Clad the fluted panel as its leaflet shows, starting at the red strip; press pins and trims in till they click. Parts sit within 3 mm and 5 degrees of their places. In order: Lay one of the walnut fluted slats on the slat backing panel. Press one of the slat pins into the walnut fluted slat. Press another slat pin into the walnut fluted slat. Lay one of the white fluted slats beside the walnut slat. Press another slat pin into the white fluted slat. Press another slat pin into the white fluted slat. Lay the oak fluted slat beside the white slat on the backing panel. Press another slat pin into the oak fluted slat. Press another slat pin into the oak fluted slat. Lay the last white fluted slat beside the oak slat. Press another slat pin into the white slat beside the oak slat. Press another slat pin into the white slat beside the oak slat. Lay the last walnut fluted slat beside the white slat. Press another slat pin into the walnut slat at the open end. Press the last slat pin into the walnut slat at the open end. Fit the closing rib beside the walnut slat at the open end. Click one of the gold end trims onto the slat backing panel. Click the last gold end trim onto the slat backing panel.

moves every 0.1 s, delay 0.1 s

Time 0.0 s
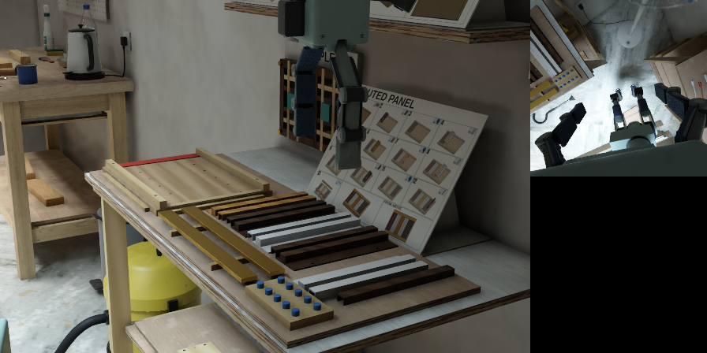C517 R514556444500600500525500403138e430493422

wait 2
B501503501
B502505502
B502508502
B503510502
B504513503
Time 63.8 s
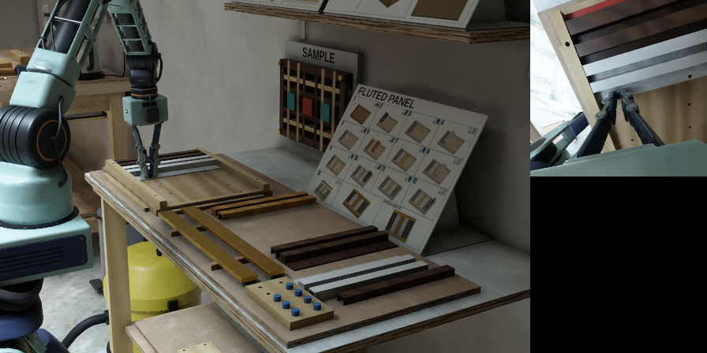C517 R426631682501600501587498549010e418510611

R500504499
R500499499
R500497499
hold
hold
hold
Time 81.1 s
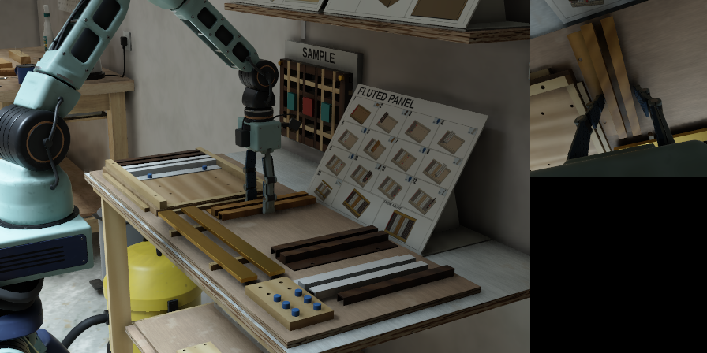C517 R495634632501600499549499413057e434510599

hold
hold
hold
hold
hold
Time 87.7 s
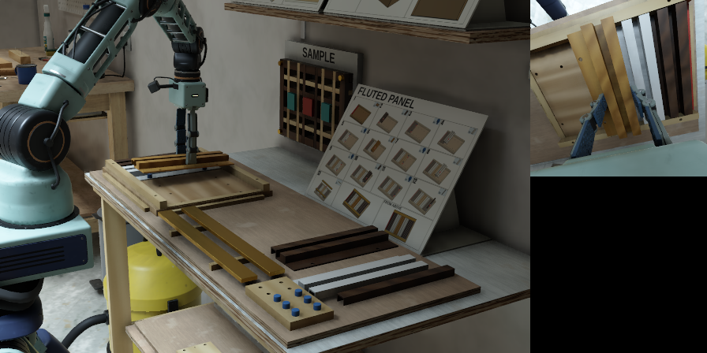C517 R448622689496600498450499587053e435519611

R500500500
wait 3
R498503499
R497506498
R498507498
R499506499
R501505501500500501500
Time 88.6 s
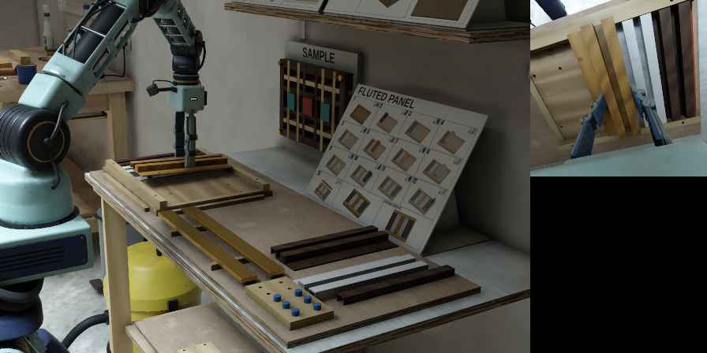C517 R448625688496600498450500587053e435519612

R502504501
R502504501500500499500
R500505500501500498500
R499507500502500498500
R499508499502500498500
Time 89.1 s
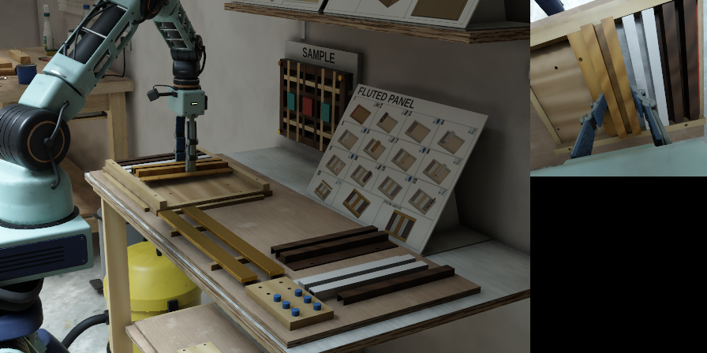C517 R448628689497600499450499587053e435520612

R499505500501500498500
R499502501
R499501500500500499500
R500502500
hold
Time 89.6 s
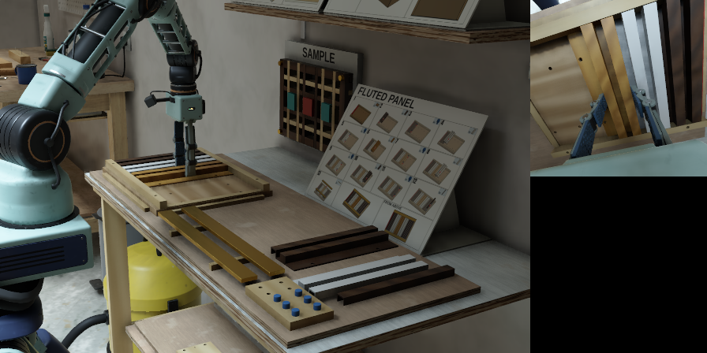C517 R447630689499600501450499587053e434519612

R500500500
hold
hold
hold
R500500500500500500510
R500500500500500500504
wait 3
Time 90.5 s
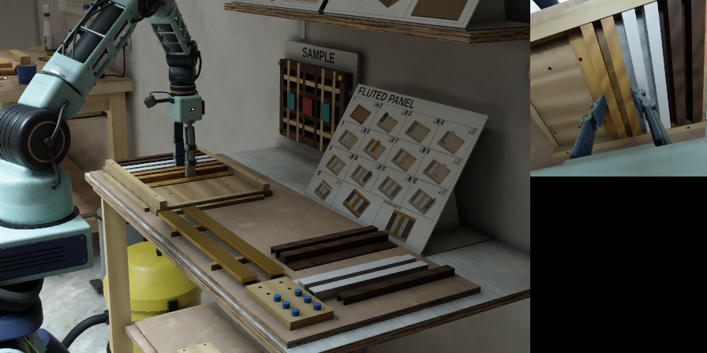C517 R448630688499600501450499587057e434519612

hold
R499498500
R499495500
R500490500
R501485500
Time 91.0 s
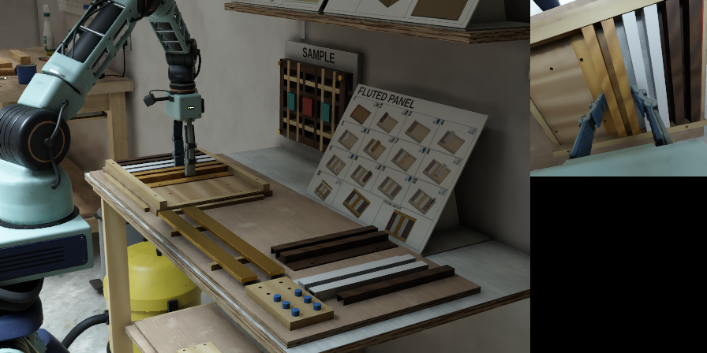C517 R447628689499600501450499587057e434518612

R503483492500500500463
R507485477
R512489462500503500500
R516494452500506500500
R517498448500510501500
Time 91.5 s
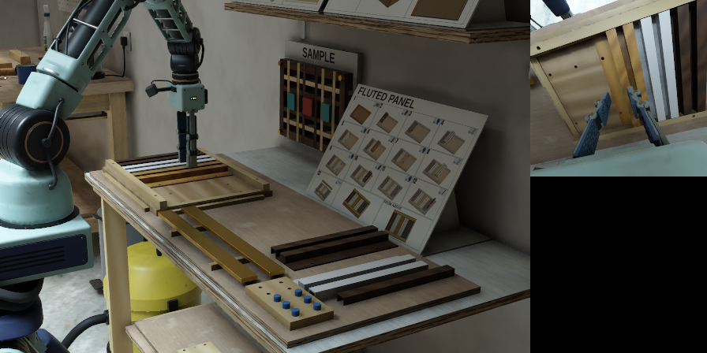C517 R452621674500600501454499589025e432509599

R517499447499513501500
R517500446499515500500e487481471
R517500446499516500500
R517499447499516500500
R518500445499516500500
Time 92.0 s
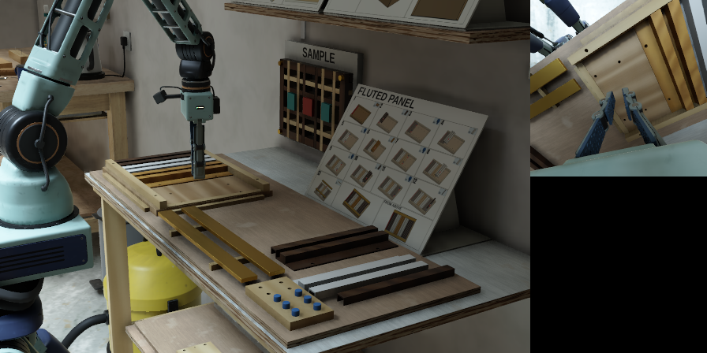C517 R460621648500600501477499597020e428501586

R517500445499515500500
R517500446499516500500
R517500446499516500500
R517500446499515500500
R517500445499516500500
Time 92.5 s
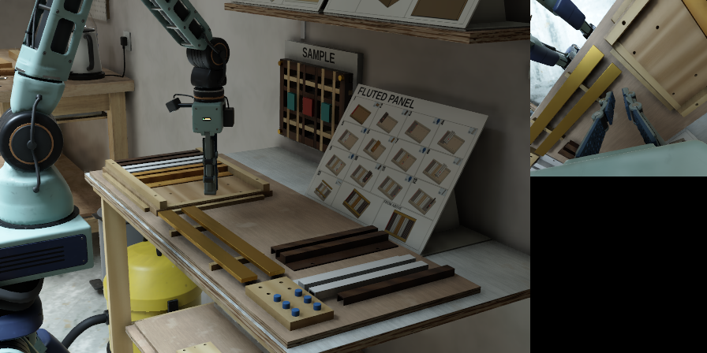C517 R469621618500600501507499600020e421495573

R517500447499516500500
R517500446499516500500
R518500445499515500500
R517500446499515500500
R517500446499516500500
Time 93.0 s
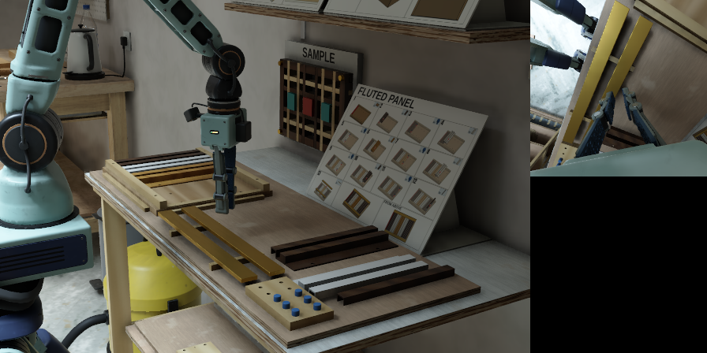C517 R479621586500600501538499592020e417493563

R517500447499516500500
R518500446499516500500
R517500446499515500500
R517500446499516500500
R517500447499516500500
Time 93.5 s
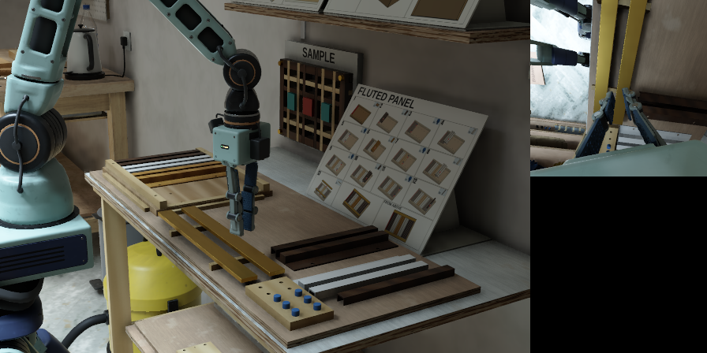C517 R488621557500600501564500577020e422494557

R518500446499516499500
R517500446499515499500
R517501445499515500500
R516505448499514500500
R516510451499511500500
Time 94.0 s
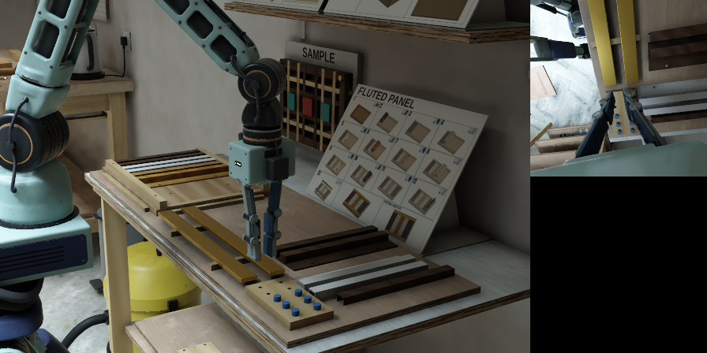C517 R497622528500600501583500556020e431498549

R513515459499507499500
R509520471499504499500
R505519483
R502514494
R501508498
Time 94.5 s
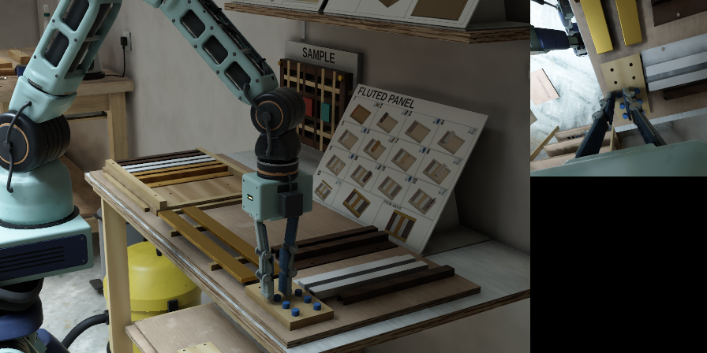C517 R502631514500600500587500550020e441504543

R500504500
hold
hold
R500500500500500500480
hold
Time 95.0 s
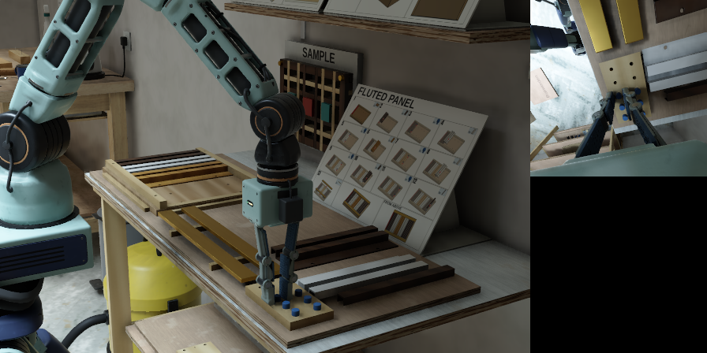C517 R502632514500600500587500550020e441505542

hold
hold
hold
hold
hold
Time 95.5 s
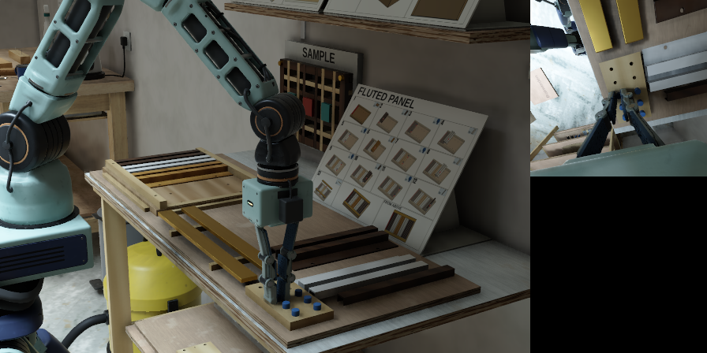C517 R502632514500600500587500550011e441505542

hold
R500496500
R500492500
R500487500
R499485502
R495482511
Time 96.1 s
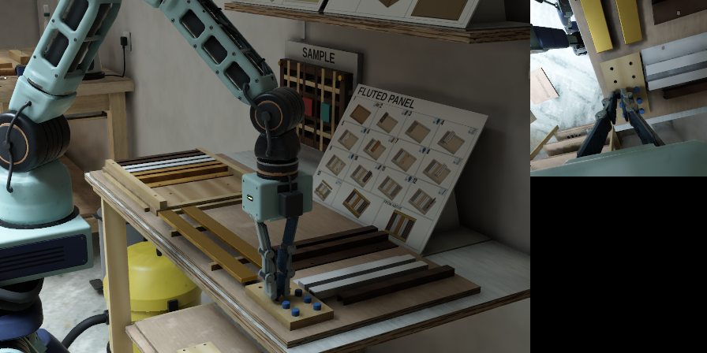C517 R501628514500600500587500550010e438503543

R490482523
R485487536
R481493545
R478498549
R478499550
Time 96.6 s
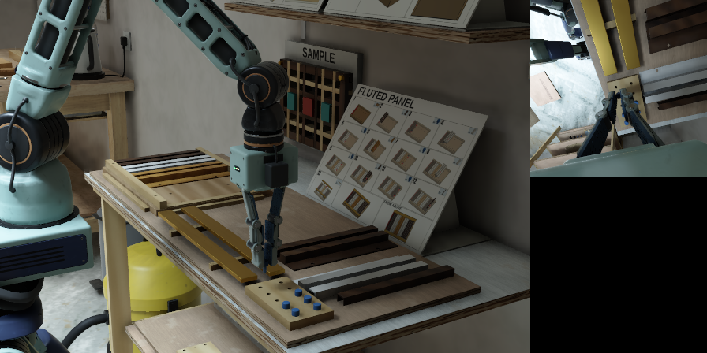C517 R494621531501600499587500550010e426496552

R478500549
R478500549
R478500549
R478500550
R479500549
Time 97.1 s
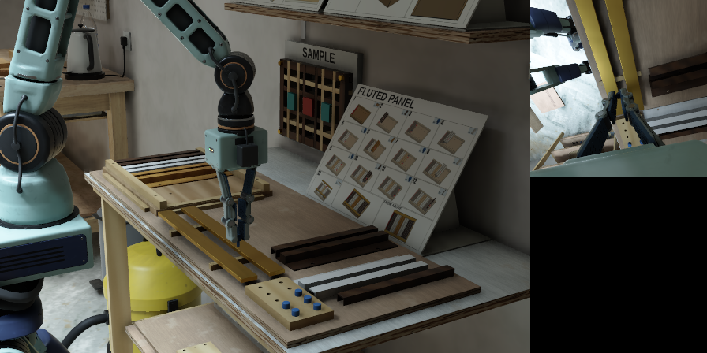C517 R484621555501600499587500550010e417493558

R479500549
R478500550
R478500549
R478500549
R479500550502500501500
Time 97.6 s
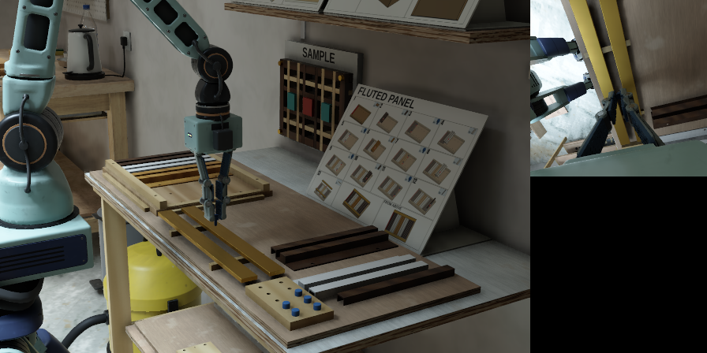C517 R471621584501600499587500550010e410491564

R478500549
R478500549
R479500549
R479500550
R479501549
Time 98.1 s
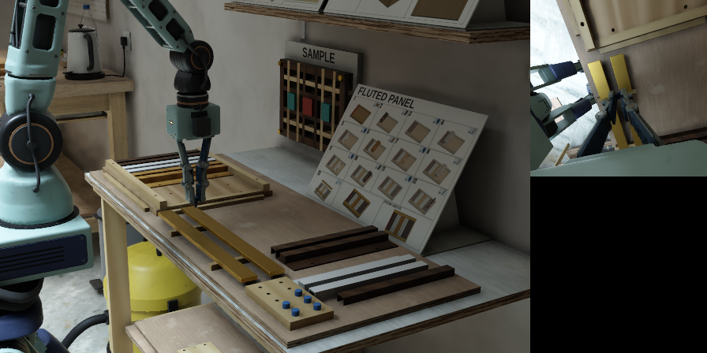C517 R460621609500600500587500550010e410492568

R478500550501500500500
R478500548
R478500548
R479501549
R478501550
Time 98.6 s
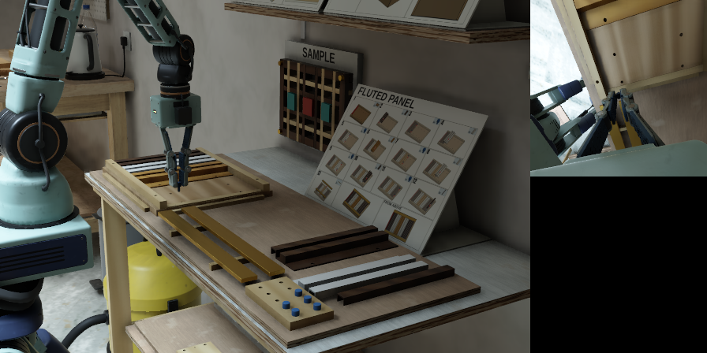C517 R449621635500600500587500550010e415494577

R478501549
R479502548
R482506541
R485509534
R491509521
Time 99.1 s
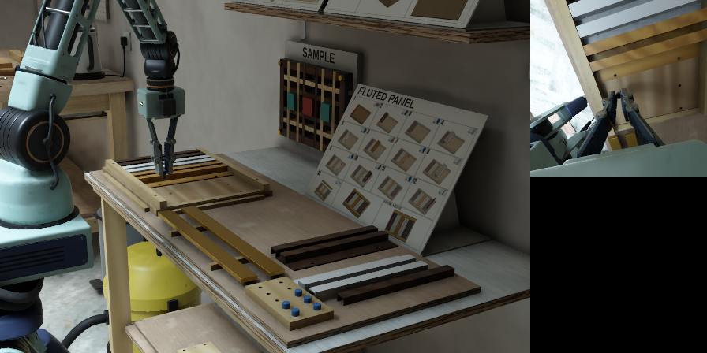C517 R437623662500600500587500550010e420502595

R495509511
R499506503
hold
R500500500
R500500500
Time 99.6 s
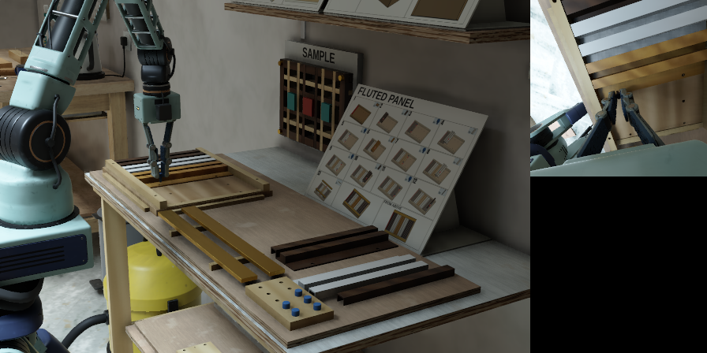C517 R435626667500600501587500550010e421503598

hold
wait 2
R499502500500500499500
R498504500
R498505500
R500505500
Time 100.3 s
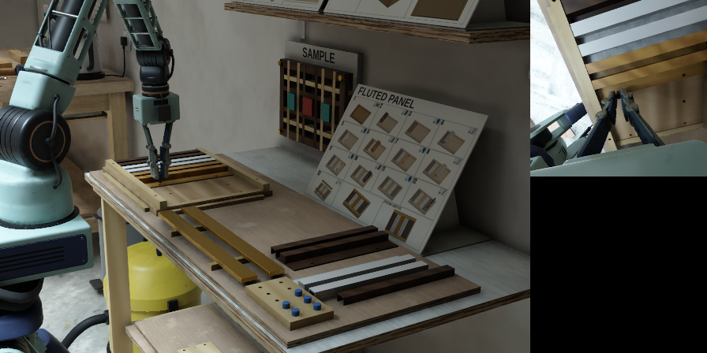C517 R434627667501600501587499550010e421504599

R500505500
R500505500
R500504500
hold
hold
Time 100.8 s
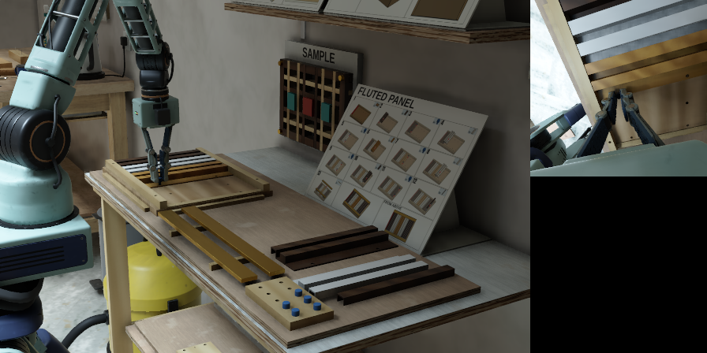C517 R434629667501600501587499550010e421504599

hold
R500506500
R500511500
R500513500
R500514500
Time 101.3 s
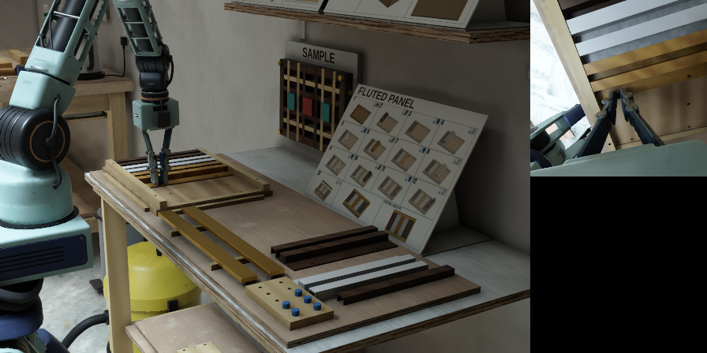C517 R434631667501600501587499550010e422504600

hold
R500510500
R500504500
R500499500
R500498500
